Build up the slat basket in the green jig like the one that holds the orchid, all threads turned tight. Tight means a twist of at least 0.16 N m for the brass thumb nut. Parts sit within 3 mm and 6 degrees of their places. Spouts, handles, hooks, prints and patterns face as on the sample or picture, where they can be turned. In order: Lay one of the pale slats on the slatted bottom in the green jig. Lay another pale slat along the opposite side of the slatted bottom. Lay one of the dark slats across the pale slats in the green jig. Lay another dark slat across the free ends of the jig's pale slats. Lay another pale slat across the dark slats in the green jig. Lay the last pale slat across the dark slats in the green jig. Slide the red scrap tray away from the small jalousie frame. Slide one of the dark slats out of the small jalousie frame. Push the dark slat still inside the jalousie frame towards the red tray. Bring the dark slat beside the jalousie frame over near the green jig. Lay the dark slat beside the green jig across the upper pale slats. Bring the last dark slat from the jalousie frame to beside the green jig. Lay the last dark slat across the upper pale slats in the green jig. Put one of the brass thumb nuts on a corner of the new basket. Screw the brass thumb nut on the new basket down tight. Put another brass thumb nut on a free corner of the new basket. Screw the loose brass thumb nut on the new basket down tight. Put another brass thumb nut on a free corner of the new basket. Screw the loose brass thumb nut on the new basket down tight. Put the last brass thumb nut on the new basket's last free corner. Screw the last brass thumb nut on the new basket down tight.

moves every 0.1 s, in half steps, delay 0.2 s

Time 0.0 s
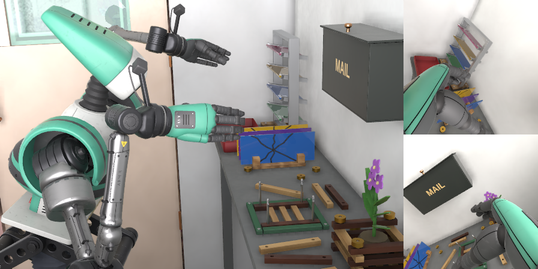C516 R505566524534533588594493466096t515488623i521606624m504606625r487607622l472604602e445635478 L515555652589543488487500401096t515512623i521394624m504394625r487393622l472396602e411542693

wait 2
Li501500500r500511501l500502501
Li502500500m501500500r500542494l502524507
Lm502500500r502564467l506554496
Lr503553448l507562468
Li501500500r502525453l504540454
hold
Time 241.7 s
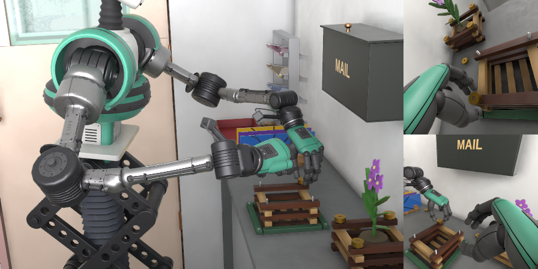C516 R536599533511571570586458529032t515523625i524571626m506570625r490540566l478539559e429587498 L565629594500600500451500587031t515476624i524431626m506430626r490459565l478460559e503585681

L513484568500462500500
L518502589500450500500
L522512596500446500500
L521520598500444500500
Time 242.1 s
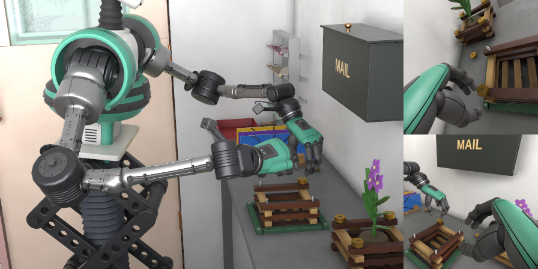C516 R536599533511571570586458529032t515523625i524571626m506570625r490540566l478539559e429587498 L567624604501600500435500576030t515476624i524431626m506430626r490460566l479460559e500585690

L521522598500444500500
L522522596500444500500
L522522596502444500500e477502533
L521520598502444500500
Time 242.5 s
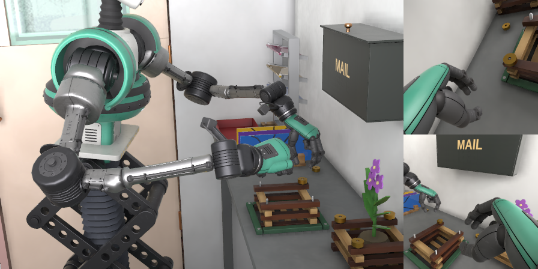C516 R536599533511571570586458529032t515523625i524571626m506570625r490540566l478539559e429587498 L571629624501600500410501544030t515476624i524431626m506430626r490460566l479460559e493588700

L521522598500444500500
L520520593500446500500
L519520587500450500500
L515516571502460500500
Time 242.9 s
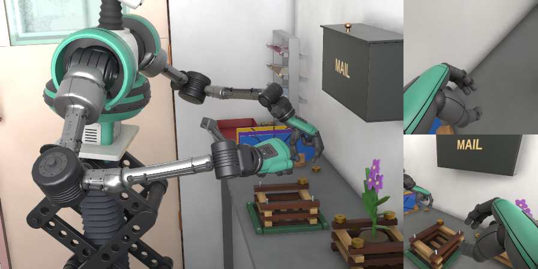C516 R536599533511571570586458529032t515523625i524571626m506570625r490540566l478539559e429587498 L576633645501600500400501504030t515476624i524431626m506430626r490460566l479460559e488589705

L510510548502472500500
L507504525500484500500
hold
hold
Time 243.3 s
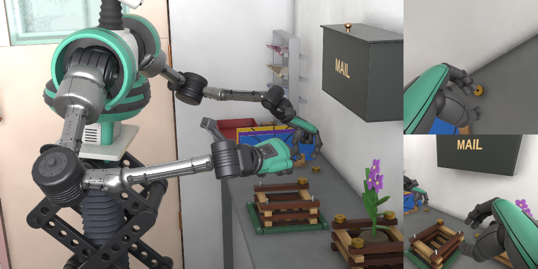C516 R536599533511571570586458529032t515523625i524571626m506570625r490540566l478539559e429587498 L579636659500600500403500476030t515476624i524431626m506430626r490460566l479460559e487589706

hold
hold
L518506500
L534514499
L538530499502500502500
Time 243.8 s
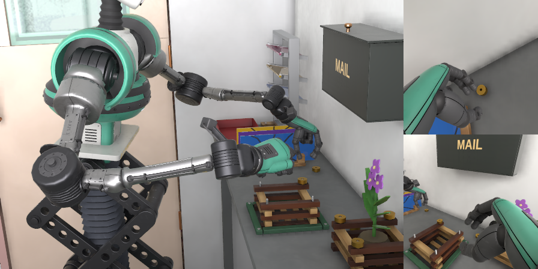C516 R536599533511571570586458529032t515523625i524571626m506570625r490540566l478539559e429587498 L580637659500600500403500476030t515476624i524431626m506430626r490460566l479460559e488590705

L533544498t500497500i500503500m500503500e518500474
L518546500i500503499m500502499
L506534501t500492499i499505499m500504499r500500498l500500498
L498520500t500499500i500501500m500501500r501500500l500501500
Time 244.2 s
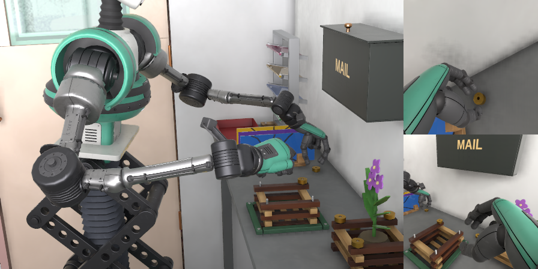C516 R536599533511571570586458529032t515523625i524571626m506570625r490540566l478539559e429587498 L587644659499600501403499476028t515475624i524432626m506432626r490460566l479460559e492590700

hold
Lr500500501
Lt500499500i500503500m500503500
Lt500496500i500506500m500505500
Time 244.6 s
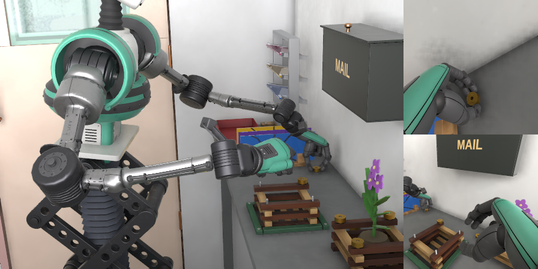C516 R536599533511571570586458529032t515523625i524571626m506570625r490540566l478539559e429587498 L587647659499600501403500476024t515472624i524434626m506433625r491460566l478461559e491591699

Lm500505500
Lt500501500i500506500m500501500
L500500500t500496499i499502499m500502499
Lt501491498i499503499m500503498r500500498l501499498
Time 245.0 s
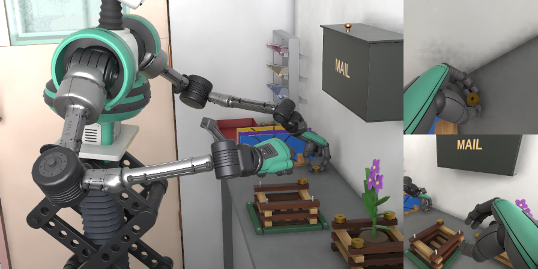C516 R536599533511571570586458529032t515523625i524571626m506570625r490540566l478539559e429587498 L587647659499600501403500476020t515472625i524438626m506437626r490460566l478461559e491591699

Lt501487497i499502498m500504498r500500497
Lt501491498m500503499l501499497
Lt501491498i500504499m500504499r500500497
Lm500505498r500500497l500500498
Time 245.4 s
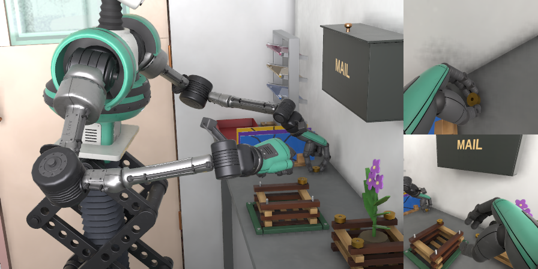C516 R536599533511571570586458529032t515523625i524571626m506570625r490540566l478539559e429587498 L587647659499600501403500476018t515470624i524438625m506437625r490460564l479461558e491591699

Ll500500498
Lr500500497l500500498
Ll500499498
L498498500r500499497l500499498
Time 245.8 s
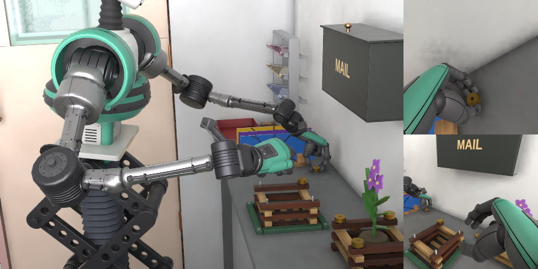C516 R536599533511571570586458529032t515523625i524571626m506570625r490540566l478539559e429587498 L587647659499600501403500476018t516470624i524438626m506437625r490460561l479460555e491591699

L486482500500502498500l500499498
L470462496t500492498r500499498l500499498
L452448481498504498500m500504499r500499499
L437444459498506500500t500491498
